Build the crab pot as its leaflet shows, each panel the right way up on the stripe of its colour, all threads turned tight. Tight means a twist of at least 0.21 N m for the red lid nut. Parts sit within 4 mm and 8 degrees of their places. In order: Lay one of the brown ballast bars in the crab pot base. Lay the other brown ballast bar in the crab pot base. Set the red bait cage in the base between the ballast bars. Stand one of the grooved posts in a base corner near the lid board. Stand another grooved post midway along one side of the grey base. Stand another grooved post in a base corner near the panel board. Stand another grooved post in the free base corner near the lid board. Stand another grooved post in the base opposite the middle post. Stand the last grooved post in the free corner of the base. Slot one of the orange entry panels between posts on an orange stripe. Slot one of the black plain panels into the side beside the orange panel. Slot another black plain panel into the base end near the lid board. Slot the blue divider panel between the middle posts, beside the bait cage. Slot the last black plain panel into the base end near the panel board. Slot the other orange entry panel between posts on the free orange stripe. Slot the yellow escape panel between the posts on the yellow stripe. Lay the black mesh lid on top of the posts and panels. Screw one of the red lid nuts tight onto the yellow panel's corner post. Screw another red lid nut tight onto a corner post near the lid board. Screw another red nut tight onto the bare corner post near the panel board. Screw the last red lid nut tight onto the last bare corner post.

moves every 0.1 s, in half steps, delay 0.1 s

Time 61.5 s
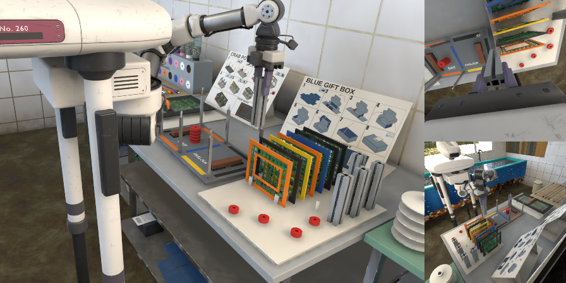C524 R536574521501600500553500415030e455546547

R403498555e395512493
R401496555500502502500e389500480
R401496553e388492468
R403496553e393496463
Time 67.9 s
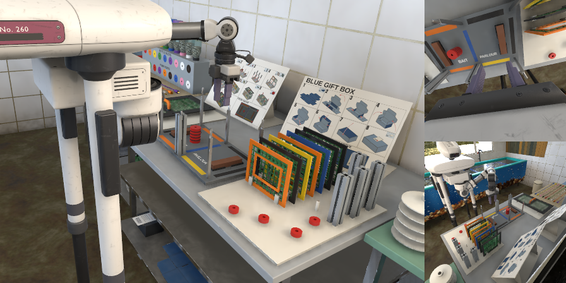C524 R518591536499600500552501415047e432546542

R600516459e606510529
R600516459500498498500e604498515
R600514459e606498509
R600514459e612520510
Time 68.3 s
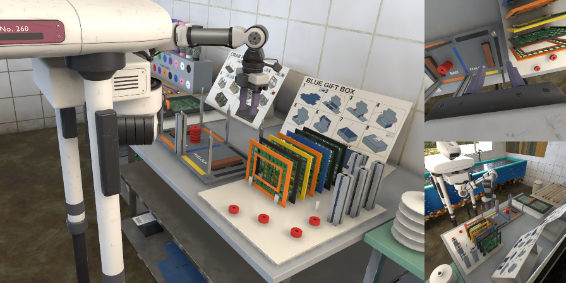C524 R539594527500600500553500415047e455546547

R600516457e611530506
R600518457
R600514459
R600514459500498500500
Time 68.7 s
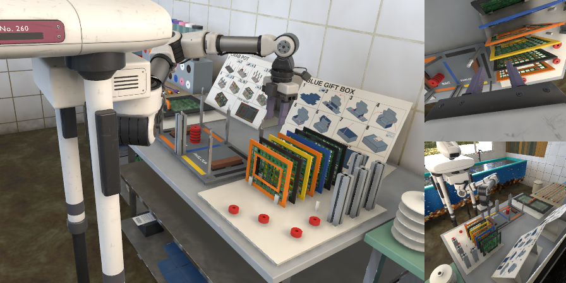C524 R561598518500600500553500415047e478550545

R600516459
R600516459
R600514459502500498500
R600514459
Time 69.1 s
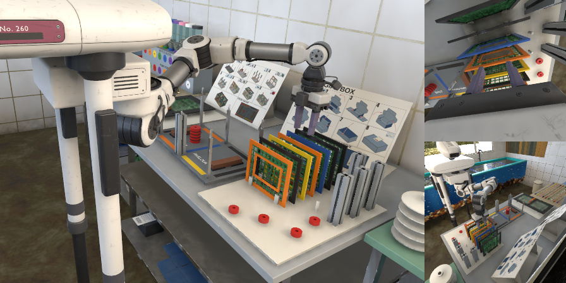C524 R582601509499600500554500416047e500552537

R600516459
R600516459
R596514462500498498500
R589512464
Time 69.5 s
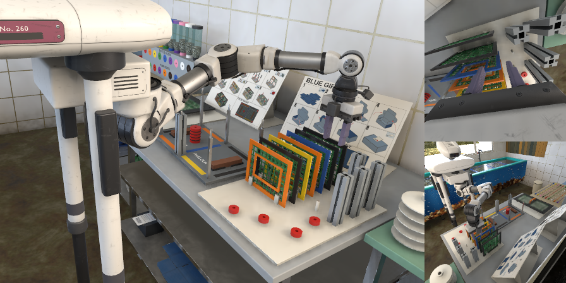C524 R603604500499600500554500416047e519556524

R569510472
R548508483
R523504493
R508500499
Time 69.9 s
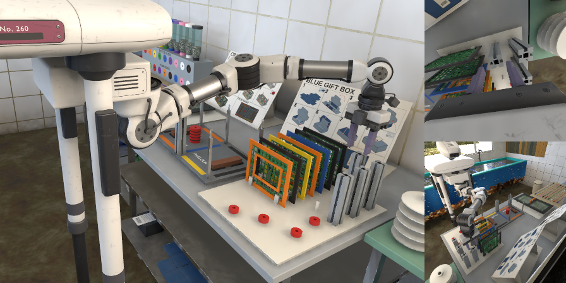C524 R616606494500600500555500416047e528559513

hold
hold
R500512504500498500500
R501526506
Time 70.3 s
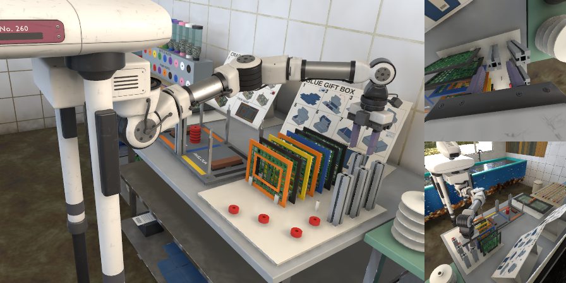C524 R616607495500600500555500416047e528559514

R500538504
R500540502
R500540500
R500540500
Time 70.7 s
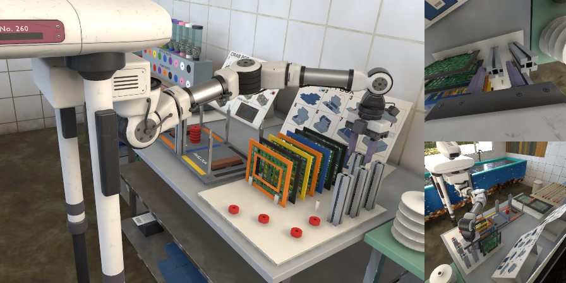C524 R616615495500600500555500417047e528563515

R500534500
R500528500
R500516500
R500506500
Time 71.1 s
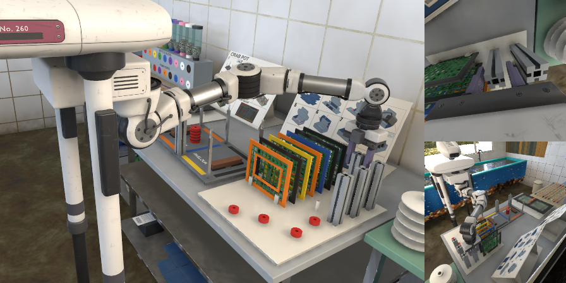C524 R616621495500600500555500417047e528565516

hold
R500500500500500500460
R500500500500500500460
R500500500500500500460
R500500500500500500461
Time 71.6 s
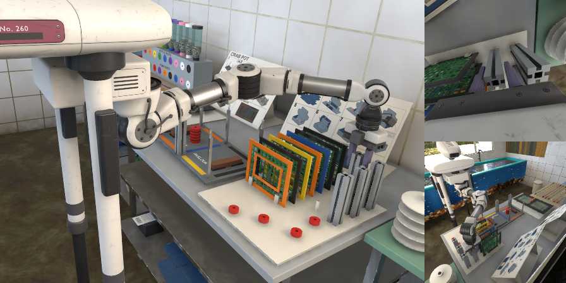C524 R616621495500600500555500417030e528565516

hold
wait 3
R500480500
R500456500
R500426500
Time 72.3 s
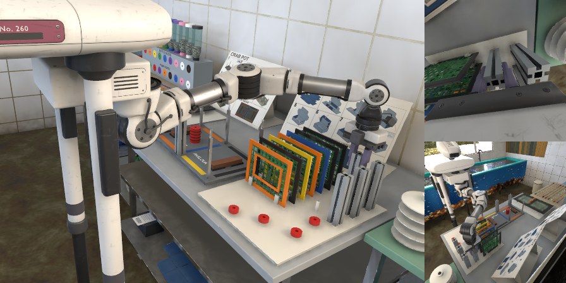C524 R616618495500600500555500417030e528563515

R500408498
R494396501
R484394502
R468398503
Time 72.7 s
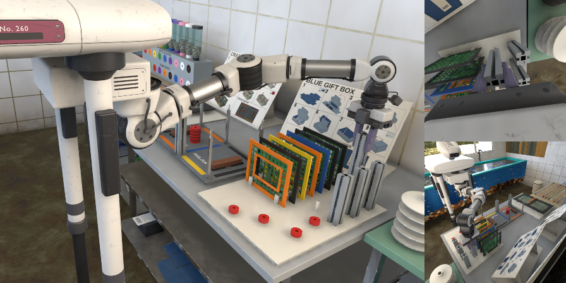C524 R615596495500600500555500417030e527554512

R452406505
R433420509
R417436511
R403458512500502500500
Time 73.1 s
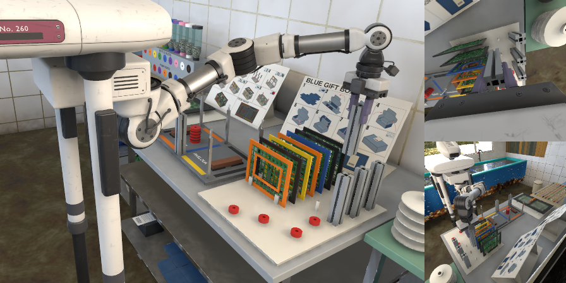C524 R604580497500600500555500417030e517544519

R397474513
R393486513
R393492513498502502500
R391496514
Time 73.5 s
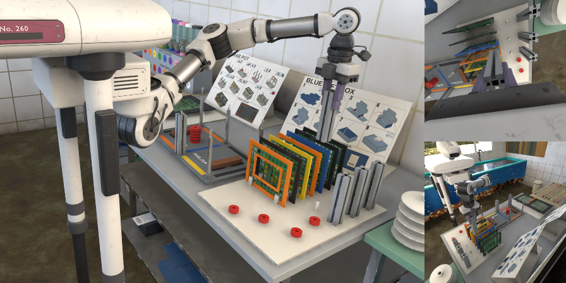C524 R580575500501600500554500416030e498539532

R391496514e408498544
R391496514e408504540
R393498513498502502500
R393498513
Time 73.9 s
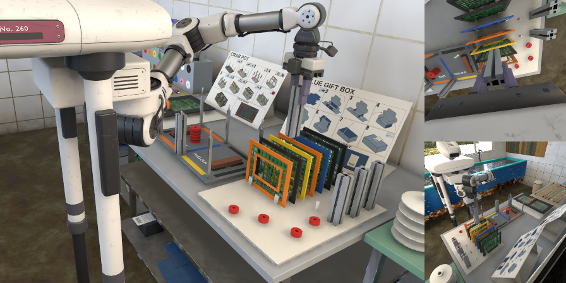C524 R560574503501600500554500416030e478539540

R391496512
R391496512
R391496514500502500500
R393496513
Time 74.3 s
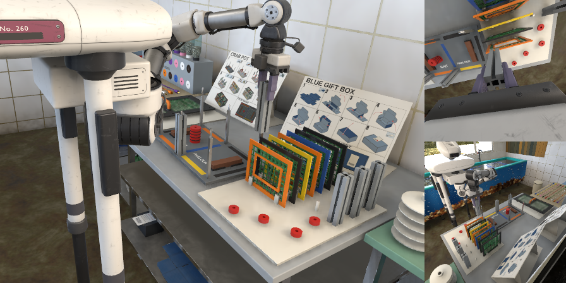C524 R537574505500600500553500415030e456541544

R393498513
R395498513498502502500
R403496512
R425496510e424516488
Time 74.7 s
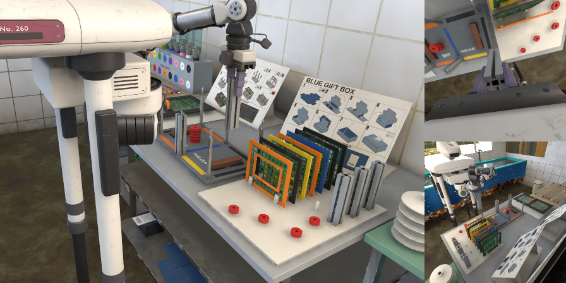C524 R515573508500600500552500414030e436547544

R450498505e438498480
R474500503e464492484
Re485496492
hold
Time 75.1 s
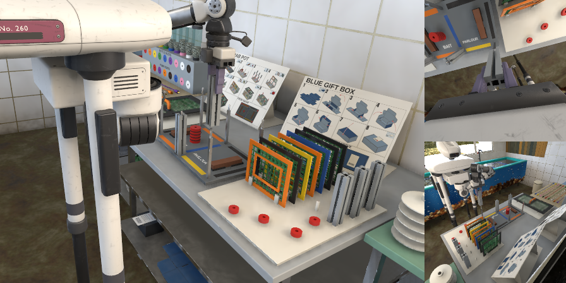C524 R506573509500600500551500414030e427547541

hold
R500508502
R500516504
R500518502
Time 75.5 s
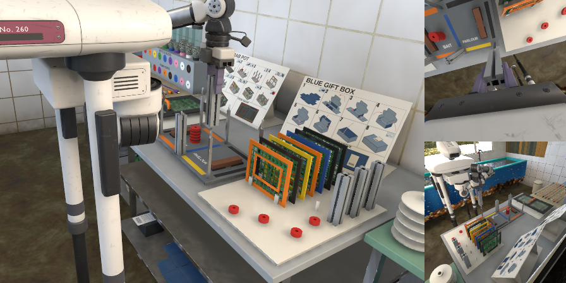C524 R506574510500600500551500414030e427547542

R500514500
R500514500
R500512500
hold
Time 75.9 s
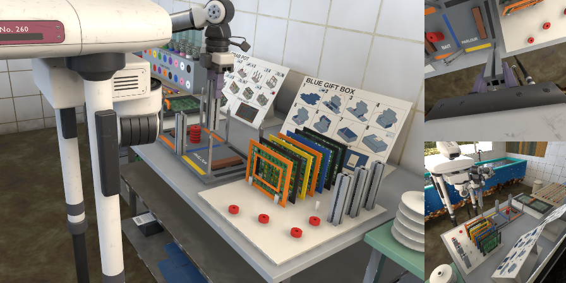C524 R506578510500600500551500414030e427549542

hold
R500500500
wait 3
R500514500
R500532500
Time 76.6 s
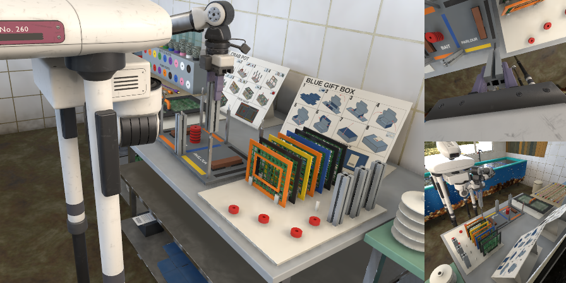C524 R506578510500600500551500414030e427549542

R500546500
R500556500
R500572500
R500588500
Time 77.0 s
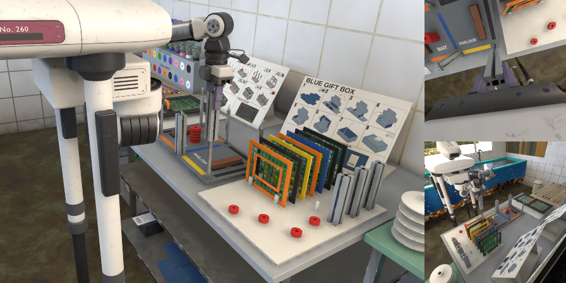C524 R506589510500600500552500414030e425555544

R500594500
R500592500
R500584500
R500570500
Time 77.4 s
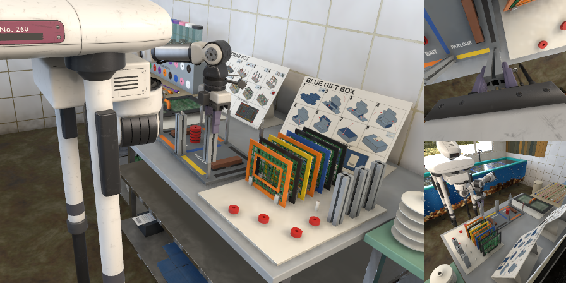C524 R506610510500600500551500414030e424564546

R500550500
R500530500
R502518500
R500514500
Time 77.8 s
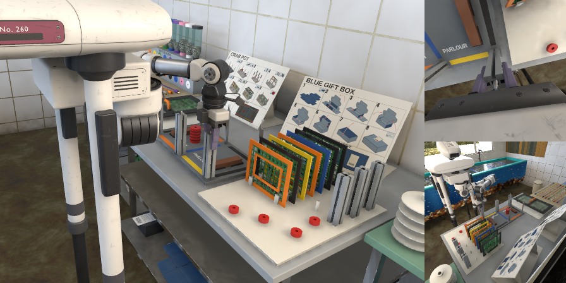C524 R506618510500600500551500414030e423567546

hold
hold
hold
R500502502500502500514
hold
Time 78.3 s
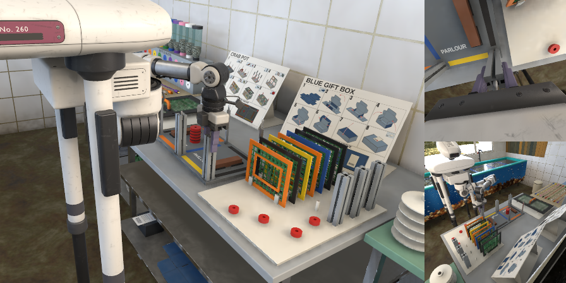C524 R506619510500600500551500414030e423568546

hold
hold
hold
hold
R500488500
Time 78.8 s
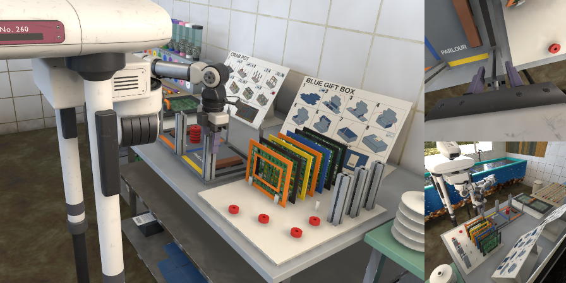C524 R506620510500600500551500414044e423568546

R500468500
R502442498e508474497
R506418495e516466498
R517404490
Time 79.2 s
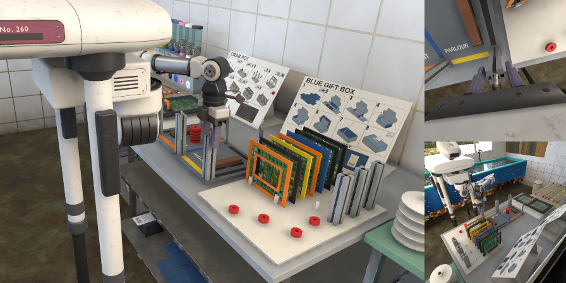C524 R506611510500600500551500414044e424563546

R532402482
R553416472500498500500
R574438460
R587466452
